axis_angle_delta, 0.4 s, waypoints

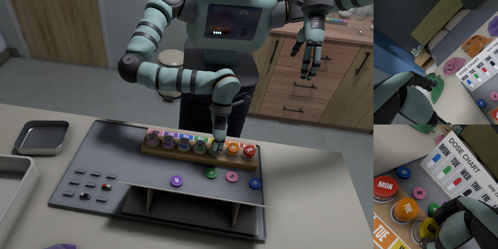R 471 -46 81, -23 4 -97, 96 -14 -24, 34, tips 13 16 105, 18 63 105, 3 63 105. L 474 108 390, 0 0 -100, -100 0 0, 81, tips 13 10 103, 18 -89 104, 3 -90 105. Base. Camera 1042 -196 721, -71 5 -70, 0 100 7

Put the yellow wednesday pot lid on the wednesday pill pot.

right position: -0.2 0.0 -0.5; rotation: -0.18 -0.98 0.00 12.8; gripper: 1.9; thumb: 0.1 1.2 -0.2; index: 0.0 -0.7 -0.1; middle: 0.0 -0.3 0.0
left position: 0.0 0.0 0.0; rotation: 0.77 -0.62 0.17 0.1
base: 0.0 0.0 0.0
